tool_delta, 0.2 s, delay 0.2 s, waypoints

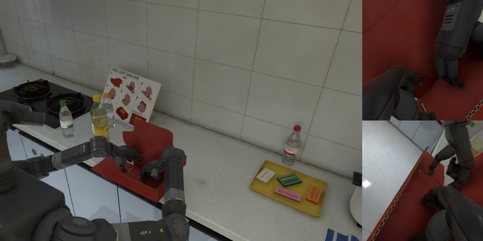R -99 885 938, 0 100 1, -84 -1 55, 71, tips 15 4 124, 21 90 125, 4 90 125, -12 90 122, -28 92 108. L -195 853 1012, 15 98 14, -71 20 -67, 39, tips 15 -9 124, 15 -83 125, 6 -44 74, -10 -40 66, -21 -39 60. Base. Camera 1702, 2 51 86, 100 -4 0

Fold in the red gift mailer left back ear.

R501499508500501500486t499506500i500500500m500497500r500500500l500500500 L486531492500500499499t500500500i499498500m500499500r500501499l500501499 B500500499
